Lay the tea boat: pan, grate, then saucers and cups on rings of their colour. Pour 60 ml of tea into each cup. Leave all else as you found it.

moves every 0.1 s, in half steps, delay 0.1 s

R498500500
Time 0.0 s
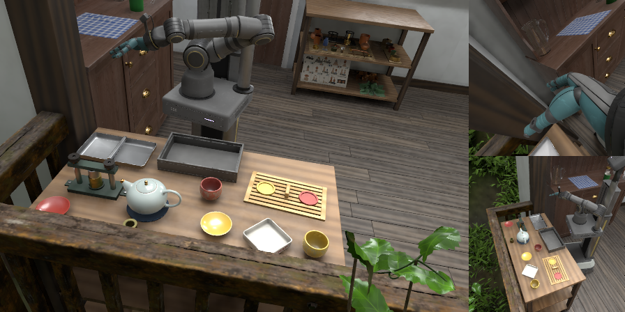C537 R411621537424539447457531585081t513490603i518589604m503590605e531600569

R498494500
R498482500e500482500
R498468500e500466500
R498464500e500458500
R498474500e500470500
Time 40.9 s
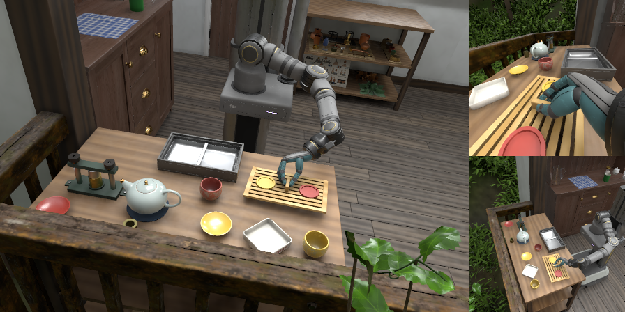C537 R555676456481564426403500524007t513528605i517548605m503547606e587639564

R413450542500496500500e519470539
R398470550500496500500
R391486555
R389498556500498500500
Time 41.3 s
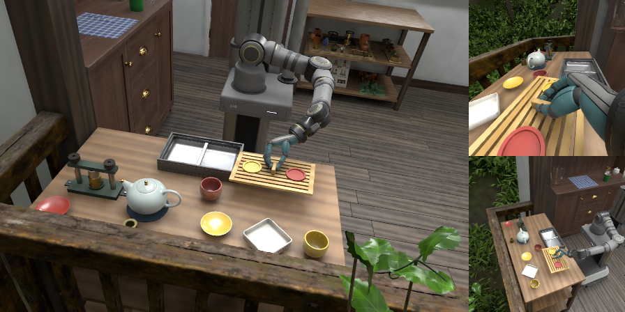C537 R542667463483564425402500522007t513528605i517548605m503547606e591633571

R387500554500498500500
R387500554500496500500
R387498554
R389498556500496502500
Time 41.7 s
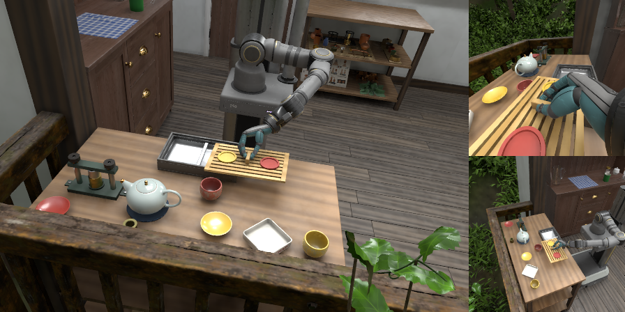C537 R522666473485564425402501520007t513528605i517548605m503547606e592625573

R389498555
R391500553500498500500
R398500550500498500500
R415498542t501517494
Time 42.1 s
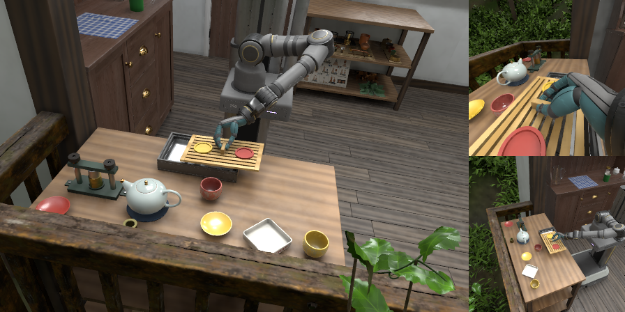C537 R502667483487564425402500517007t513528605i517548605m503547606e585604565

R433496533500498500500
R454496522500498500500
R470498514
R485498506
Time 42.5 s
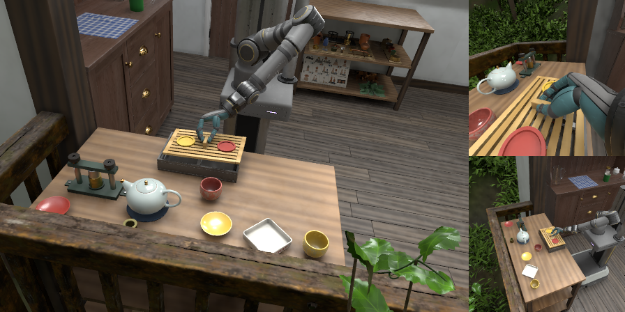C537 R490666490488565425401500516007t512528605i517548605m503547606e568586558

hold
hold
hold
R500502500502500500500
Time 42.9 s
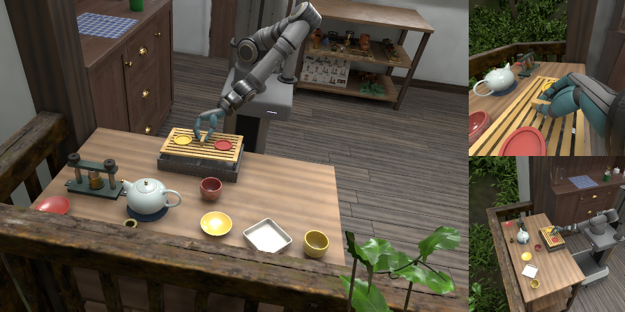C537 R488666491488564424401500516007t512528605i517548605m503547606e565584557

R500508500504498501500
R502516498508498501500
R502522498510498501500
R500522498508500501500
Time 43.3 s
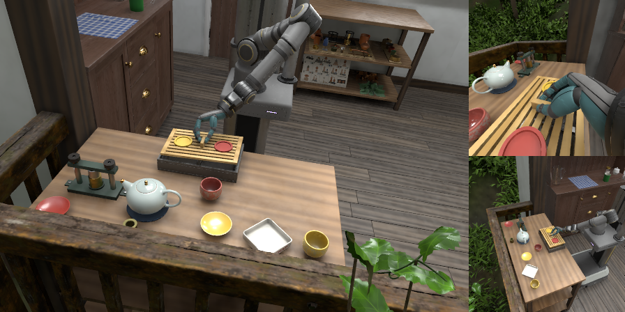C537 R488668491488567426401499515007t512528605i517548605m503547606e566585556

R498520498
R494514497502500498500t500516494
R491508495
R493506495498500502500
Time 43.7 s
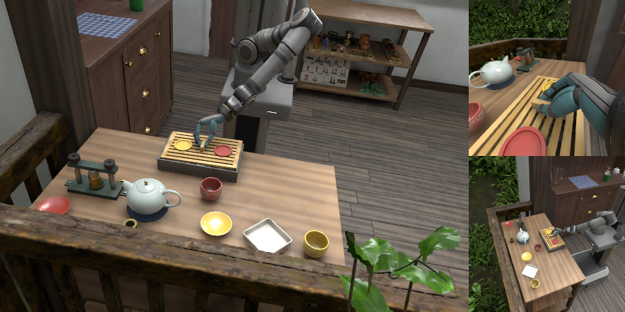C537 R488672491488569428401498515007t512528604i517548605m503547606e566588554

R496508497495500503500
R498510502493500505500
R500512502493500505500
R500508502
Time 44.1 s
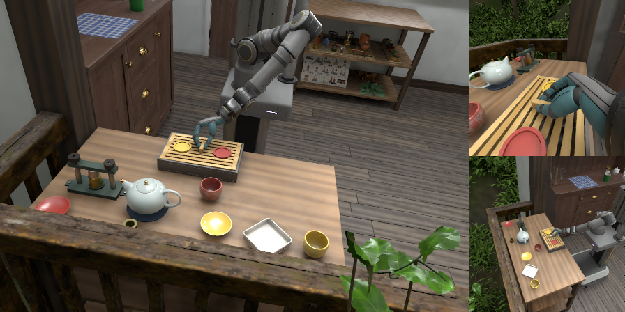C537 R488674490487567427401497515007t512528604i517547605m503547606e566589552

R502506502
hold
hold
hold
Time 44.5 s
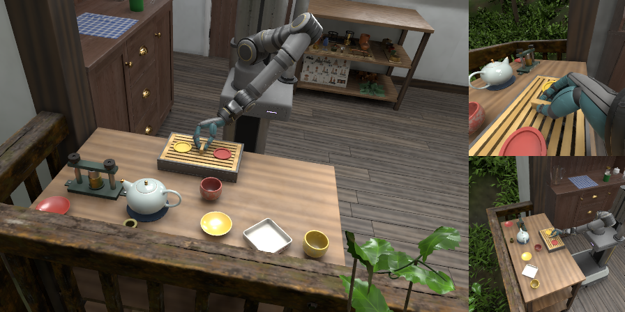C537 R488674491486565425401496515007t512528604i517547605m503547606e567591552

hold
R498502500t500509497i500495498m501497498
Rt499500500i500499500m500499500
Rt500499500i500501500m500501500
Rt500499500i500502500m500502500
Rt500498500i500502500m500502500
Rt500498500i500503500m500503500
Rt500492500i500509500m500510500
Rt501494500i500509500m500510500
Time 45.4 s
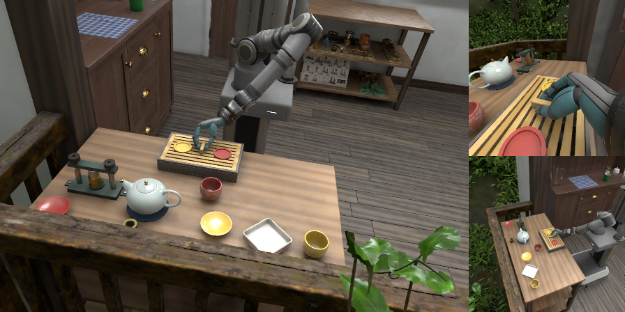C537 R488675491486565426401496515013t512524605i517550605m503550606e567591551

Ri501507500
hold
hold
hold
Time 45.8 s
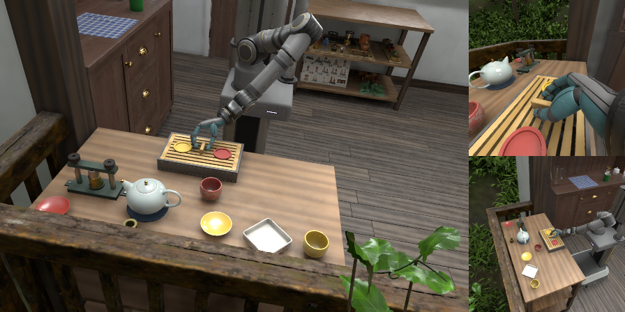C537 R488675491486565426401496515029t513519605i518559605m503560606e567591551

Rm501500500
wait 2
R499492504
R501482508498500498500
R501466518499500496500e497468532
R502450525497500493500
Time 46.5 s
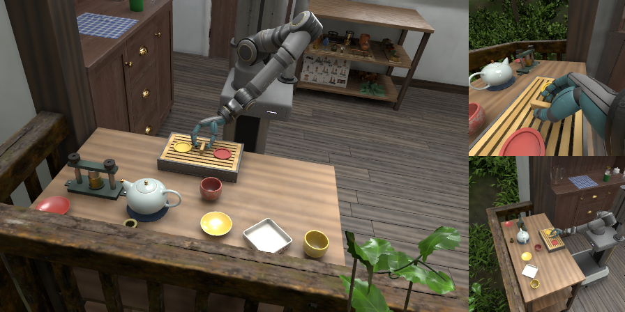C537 R488673492486565425401496515029t513518605i518559605m504560606e567590553

R502436527
R501426522497502495500
R500424514
R499428506
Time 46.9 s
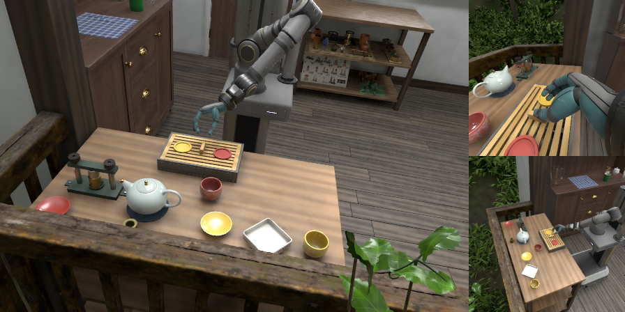C537 R489661496488564424401500515029t513518605i518559605m504560606e566581562

R500444500
R498462498500500500500
R498480498
hold
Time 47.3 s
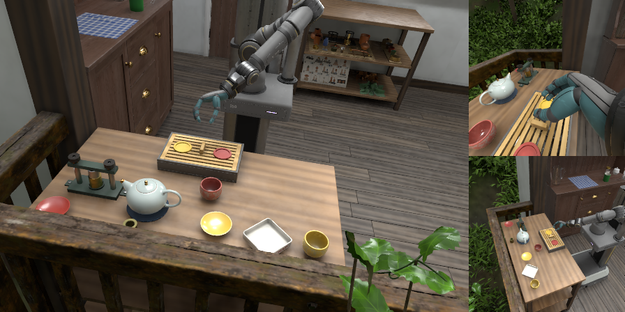C537 R489652496488564424401500516029t513518605i518559605m504560606e569579571

hold
hold
hold
B502494500
B506485499
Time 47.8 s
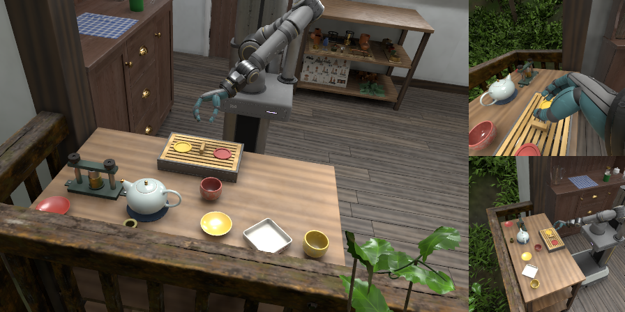C537 R489651496488564424401500516029t513518605i518559605m504560606e569579572

B512473499
B516463499
B520454499
B523446498
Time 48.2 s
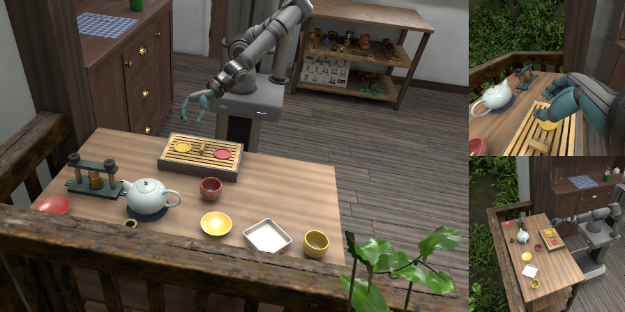C537 R476651493488564424401500516029t513518605i518559605m504560606e559579569

B525441498
B526437498
B527437498
B527437497
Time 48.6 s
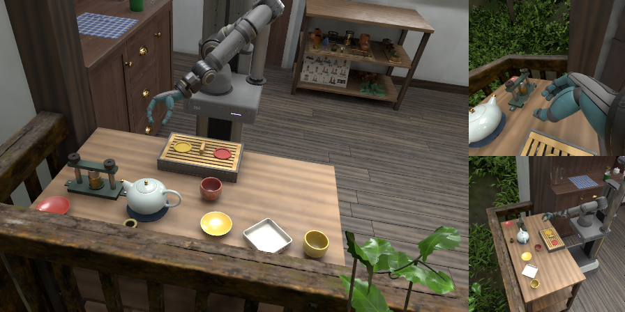C537 R449651487487564424401500517029t513518605i518559605m504560606e534579563

B525441498
B523446498
B520453498
B516462498
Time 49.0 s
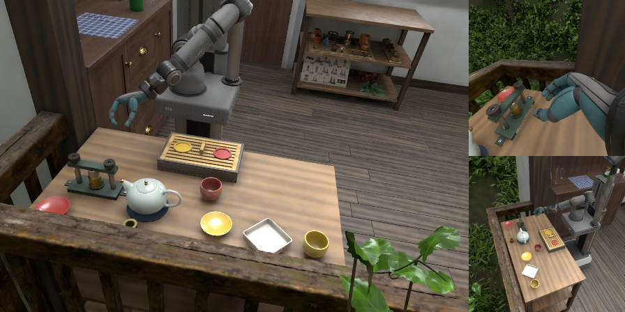C537 R423651481487564424401500517029t513518605i518559605m504560606e508579556

B512472499
B507483500
hold
hold
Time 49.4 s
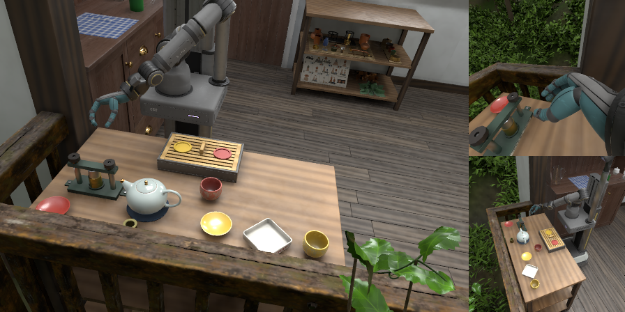C537 R411651479487564425402500517029t513518605i518559605m504560606e494579553

hold
hold
hold
R498492500t500505500i500496500m500495500
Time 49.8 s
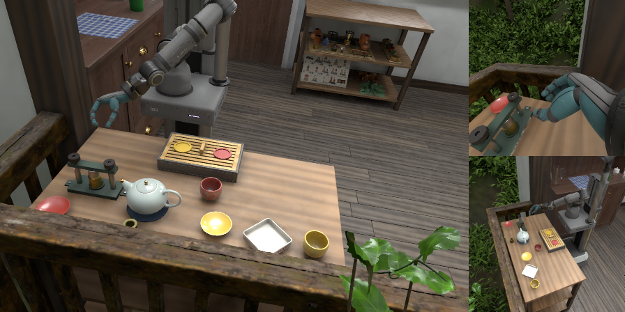C537 R412651479487564425402500517029t513518605i518559605m504560606e494579553

R498482498500502498500t500506499i500497499m500497499
R497468493503508496500t501518495i500489497m500494497
R498464488505516491500t500502500i500499500m500498500
R499472482510526485500t501510497i500493499m500495499
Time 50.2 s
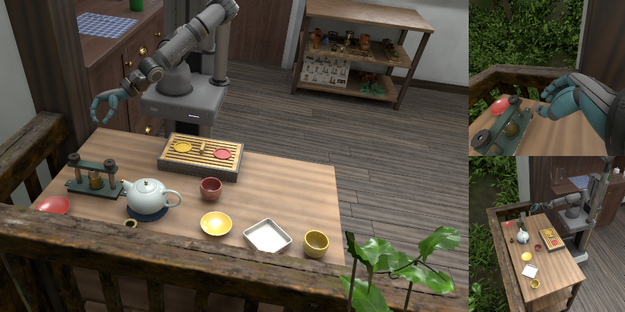C537 R412648478485565426402501520012t513529603i518552604m504555604e496580554

R501488476511534481500t500493502i500503501m500501501
R500500474513538480500i500503501
R498504473513540480500
R496504475513540478500
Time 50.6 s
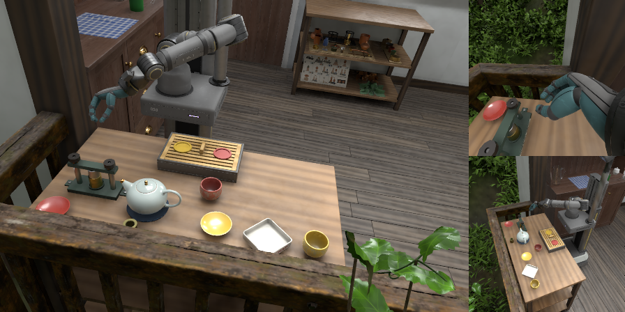C537 R412645475479572434409510540017t513525604i518554605m504555605e505596548

R496504475511540477500
R496504473507538477500
R496504473507538477500
R496504473506538475500
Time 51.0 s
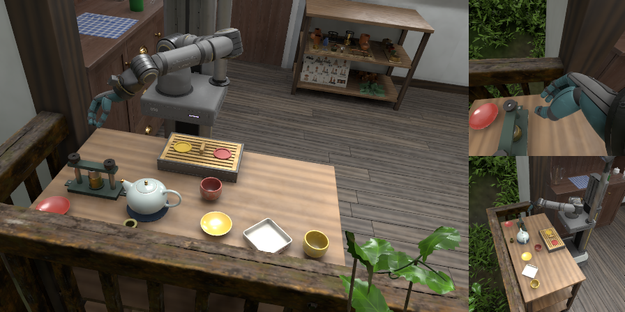C537 R411646470474579444424518562019t513523604i518555605m504555605e503603536

R496504475504540474500
R498504475502540474500
R498504475501538476500
R498504475500538476500
